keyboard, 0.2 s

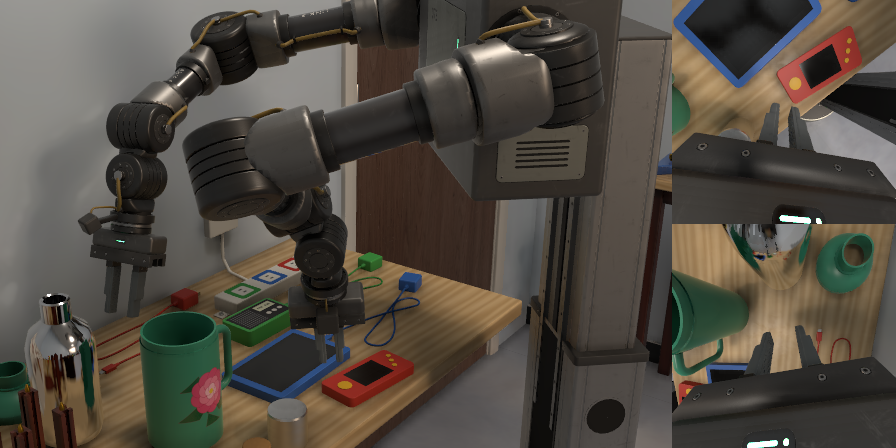R -339 658 1321, -13 95 -30, -92 0 40, 32. L -9 710 1267, 6 97 23, 100 -7 3, 14. Base. Camera 811, 0 36 93, 100 0 0

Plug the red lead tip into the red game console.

R> a17 f37 w23 e4 L> d24 f20 w33 i3 e8 j2
